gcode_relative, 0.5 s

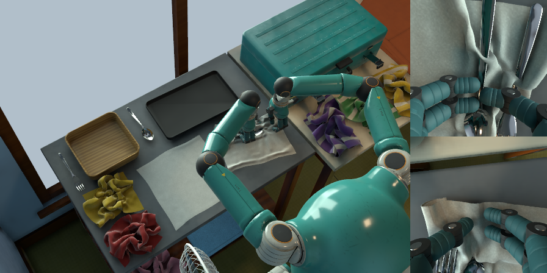R 544 -133 797, -2 1 -100, -100 1 2, 12, tips 0 -15 145, 12 14 146, -12 14 146. L 568 -1 792, 1 0 -100, 98 -19 1, 0, tips 0 10 129, 12 -7 130, -12 -6 129. Base. Camera -211 707 2466, 43 -29 -85, -53 -85 2

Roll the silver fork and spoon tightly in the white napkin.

T1 G91 G1 X0.0 Y0.0 Z0.0 A0.0 B0.0 C0.0 S16.5
T2 G91 G1 X1.9 Y9.8 Z1.7 A0.0 B0.2 C0.2 S0.0
T2 M100 (index) 0.0 -1.1 1.3
T2 M100 (middle) 0.0 -0.7 1.1
